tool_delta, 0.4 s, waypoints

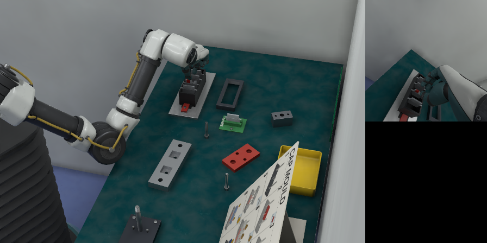R -25 1104 1429, 4 99 15, 28 -16 95, 9, tips 15 35 124, 23 59 126, 6 59 125, -10 40 66, -21 39 60. Base. Camera 1200, -3 67 74, 100 4 0

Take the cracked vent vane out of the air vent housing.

R500497527500500500501t500500500i500500500m500500500r500500500l500500500 B500500500
